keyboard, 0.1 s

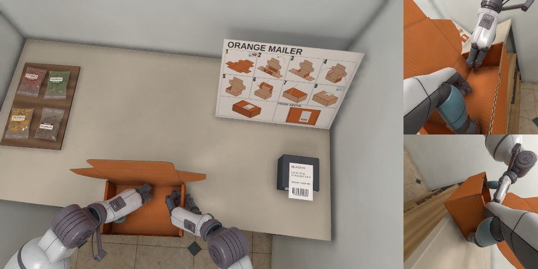R -45 980 96, 2 75 67, -100 -4 8, 4, tips 21 61 152, 29 85 153, 6 87 153. L -221 992 72, 1 100 3, -77 2 -64, 78, tips 20 -8 153, 29 -106 155, 6 -106 154. Base. Camera 1895, 0 95 31, 100 0 0

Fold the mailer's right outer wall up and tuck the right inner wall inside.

R> f3 i1 x4 thumb 1 2 -2 index 0 -1 -1 L> x2
